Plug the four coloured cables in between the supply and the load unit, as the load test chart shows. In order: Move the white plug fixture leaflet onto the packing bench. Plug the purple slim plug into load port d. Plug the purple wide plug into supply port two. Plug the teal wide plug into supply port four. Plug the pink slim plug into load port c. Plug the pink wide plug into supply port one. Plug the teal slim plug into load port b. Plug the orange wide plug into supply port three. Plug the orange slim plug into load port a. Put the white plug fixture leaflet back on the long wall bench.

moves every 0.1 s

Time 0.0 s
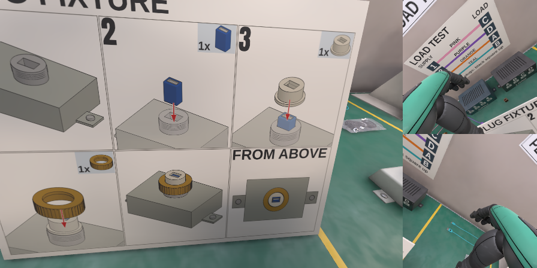C542 R559474310500600500488500599096t515488623i521606624m504606625r487607622l472604602e601494256 L455472297500600501512501401096t515512623i521394624m504394625r487393622l472396602e404481239 E492516

hold
R500496498 L500496498e501500504
R500488496501500500500e500490497 L500488497501500500500e503498509
R500479495e500482495 L501480495e504490508
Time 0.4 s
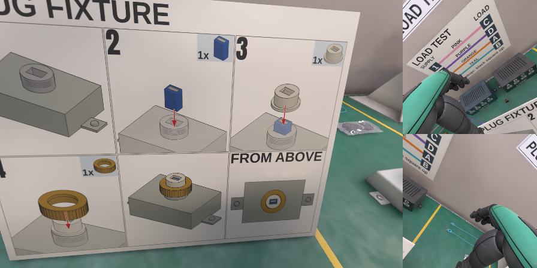C541 R559474310500600501488499599096t515488623i521606624m504606625r487607622l472604602e601495257 L455471298500600502512502401096t515512623i521394624m504394625r487393622l472396602e405484242 E492516

R501473495501500500500e498477496 L501474495e505482503
R501470497e495474498 L500470496e507476499
R500475499e496477498 L500474499e505478498
R499480501e499479497 L500479501e503480498
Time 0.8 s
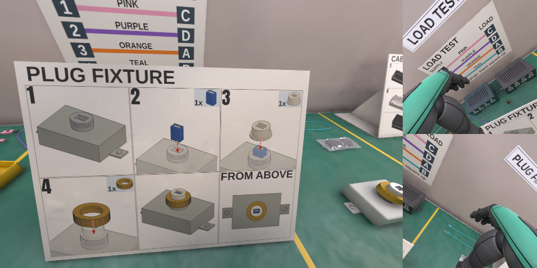C537 R558476316499600502488498599096t515488623i521606624m504606625r487607622l472604602e599498262 L454474302500600502512502401096t515512623i521394624m504394625r487393622l472396602e407488248 E492516

R500480501e500479496 L500481502e502481498
R500480501e500478495 L500481501e501481498
R500480501e500478495 L500480500e502481498
R500481501e499479496 L500481501e503482499
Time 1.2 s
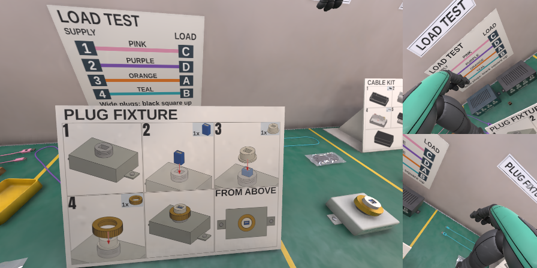C533 R557482324500600502488498599096t515488623i521606624m504606625r487607622l472604602e597504268 L453480310500600502512502401096t515512623i521394624m504394625r487393622l472396602e407495254 E492516

R499483503e498480497 L500482503e503483499
R499487504499500500500e500483497 L499487504e501485499
R500494504e501489498 L499494504499500500500e498490499
R500500502 L499500503
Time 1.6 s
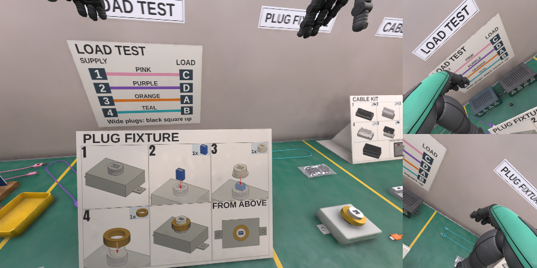C530 R556489331500600501487499599096t515488623i521606624m504606625r487607622l472604602e596508272 L452486317500600501512501401096t515512623i521394624m504394625r487393622l472396602e407500259 E492516

hold
R500500501
hold
hold
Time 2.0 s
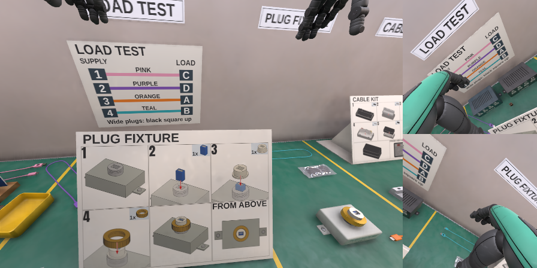C531 R556489331500600501487499599096t515488623i521606624m504606625r487607622l472604602e597508272 L452487317500600500512500401096t515512623i521394624m504394625r487393622l472396602e407500258 E492516

E503508
E512531
E523558
E530574
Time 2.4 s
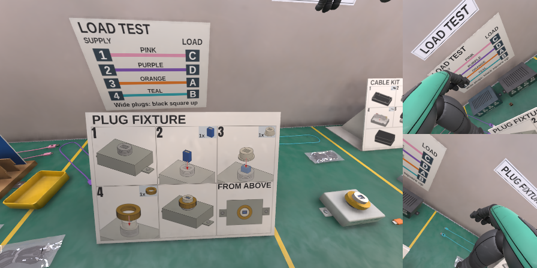C536 R560486329500600501491499600096t515488623i521606624m504606625r487607622l472604602e598505269 L456484319500600501509501400096t515512623i521394624m504394625r487393622l472396602e408497263 E495522

E527567
hold
hold
hold
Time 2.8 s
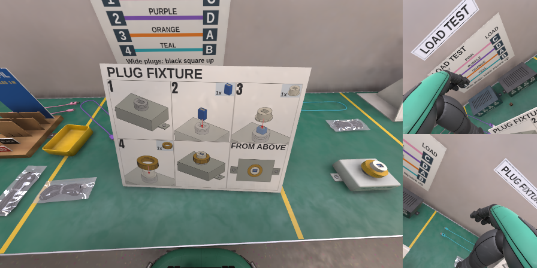C549 R569480326500600501500499600096t515488623i521606624m504606625r487607622l472604602e602500262 L465478325500600501500501400096t515512623i521394624m504394625r487393622l472396602e412491273 E500535

hold
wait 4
R498500500
R495501501500499502500
R491502502500498504500
